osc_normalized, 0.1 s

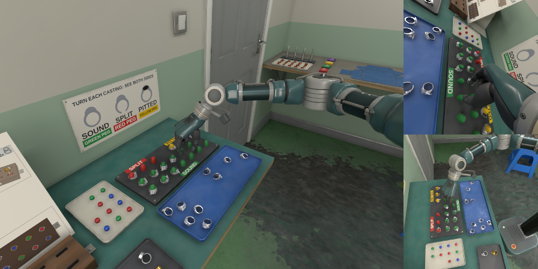R 640 -267 63, 7 -8 -99, 62 78 -2, 18, tips 15 23 125, 15 70 126, 6 43 74, -10 41 65, -22 40 58. Base. Camera 322 292 550, 35 -76 -55, -90 -43 1

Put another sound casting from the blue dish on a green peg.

[-0.148, -0.076, -0.001, 0.017, 0.024, 0.159, 0.62, 0.000, 0.000, 0.000, 0.000, 0.000, 0.000, 0.000, 0.000, 0.000, 0.000, 0.000, 0.007, 0.000, 0.000, 0.000, 0.000, 0.000, 0.000]
